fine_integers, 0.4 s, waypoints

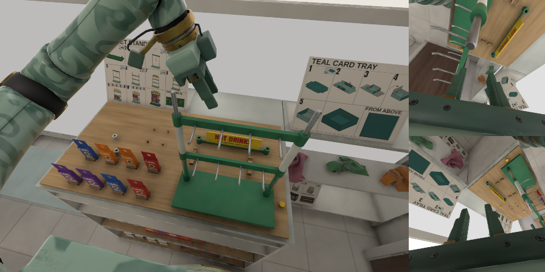R 444 -405 513, 28 31 -91, -84 53 -7, 30. L 421 66 377, 6 -43 -90, 99 16 -1, 38. Base. Head 12 50. Camera 110 15 618, 63 13 -77, 21 -98 0
44391,-40549,51329,-13343,23780,1987,2982,42054,6608,37682,18003,21124,-4186,3818,0,0,0,2089,8710

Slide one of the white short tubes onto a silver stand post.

44369,-40502,51344,-13349,23783,1976,2982,47779,16821,33092,11874,23730,-3355,3818,17,2,0,2084,8709
